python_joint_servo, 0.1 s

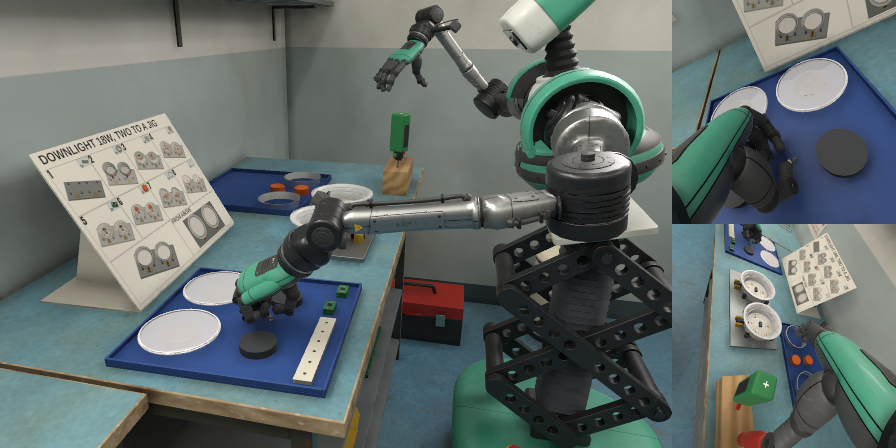R joints 70 68 -14 111 107 -99 -15, 436 -280 1066, 0 1 -100, 53 85 1, 96, tips 15 -37 106, 21 129 107, 4 131 108, -13 131 104, -31 124 84. L joints 38 84 -33 84 95 -43 8, 554 508 796, 4 -24 -97, -99 -17 1, 5, tips 18 -32 106, 18 -62 108, 6 -43 74, -10 -40 66, -21 -39 59. Torso joints 159. Base. Camera 279 1169 1229, 22 -91 -36, -97 -24 0
right.servo_j([1.216, 1.192, -0.247, 1.937, 1.872, -1.735, -0.270])
right.gripper.move(0.096)
right.move_thumb(0.015, -0.037, 0.106)
right.move_index(0.021, 0.129, 0.107)
right.move_middle(0.004, 0.131, 0.108)
right.move_ring(-0.013, 0.131, 0.104)
right.move_little(-0.031, 0.124, 0.084)
left.servo_j([0.666, 1.465, -0.576, 1.474, 1.659, -0.753, 0.132])
left.gripper.move(0.005)
left.move_thumb(0.018, -0.032, 0.106)
left.move_index(0.018, -0.062, 0.108)
left.move_middle(0.006, -0.043, 0.074)
left.move_ring(-0.010, -0.040, 0.066)
left.move_little(-0.021, -0.039, 0.059)
torso.move(0.159)
base.move(0.000, 0.000, 0.000)

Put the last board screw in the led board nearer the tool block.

right.move_thumb(0.015, -0.036, 0.107)
right.move_index(0.022, 0.129, 0.108)
right.move_middle(0.004, 0.130, 0.108)
right.move_ring(-0.013, 0.130, 0.104)
right.move_little(-0.031, 0.125, 0.084)
left.servo_j([0.653, 1.475, -0.590, 1.500, 1.606, -0.720, 0.226])
left.gripper.move(0.006)
left.move_thumb(0.017, -0.032, 0.106)
left.move_middle(0.006, -0.043, 0.073)
left.move_ring(-0.010, -0.040, 0.065)
